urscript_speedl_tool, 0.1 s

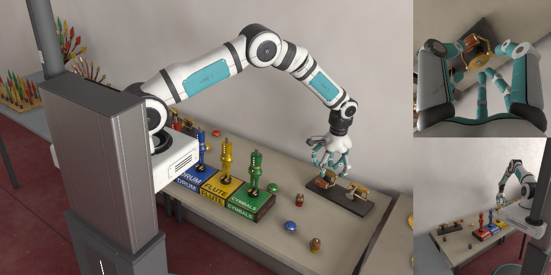R 457 808 1081, 2 100 2, 72 -3 70, 42, tips 0 -59 147, 48 -16 146, 8 12 147, -9 12 147, -48 -16 147. Base. Camera 905, 0 53 85, 100 0 0

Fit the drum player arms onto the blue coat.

speedl(in_tool([0.000, -0.005, 0.043, -0.11, -0.02, 0.00]), a=5)
rq_move(187)
set_thumb([0.000, 0.000, 0.000])
set_index([0.000, 0.000, 0.000])
set_middle([0.000, 0.000, 0.000])
set_ring([0.000, 0.000, 0.000])
set_little([0.000, 0.000, 0.000])
set_base([0.000, 0.000, 0.00])
